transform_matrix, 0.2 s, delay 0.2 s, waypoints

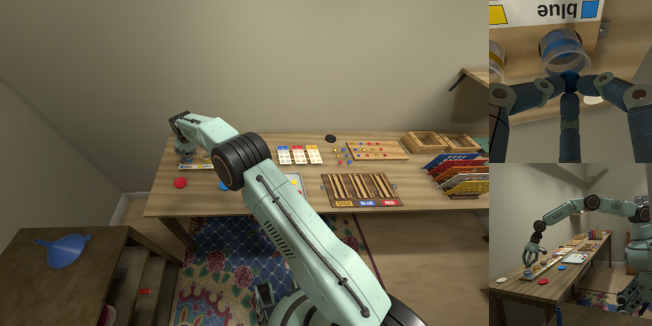R 653 407 88, 34 21 -92, 50 78 36, 9, tips 0 -14 145, 13 8 145, -7 4 144. Base. Camera 48 201 734, 61 -7 -79, -12 -99 0
matrix: -0.794 0.503 0.341 0.653 0.586 0.783 0.207 0.407 -0.163 0.364 -0.917 0.088; gripper: 0.009; thumb: 0.000 -0.014 0.145; index: 0.013 0.008 0.145; middle: -0.007 0.004 0.144
base: 0.000 0.000 0.000

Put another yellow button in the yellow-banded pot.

matrix: -0.794 0.506 0.338 0.651 0.587 0.783 0.207 0.401 -0.160 0.362 -0.918 0.088; gripper: 0.034; thumb: 0.000 -0.024 0.147; index: 0.021 0.012 0.147; middle: -0.021 0.012 0.147
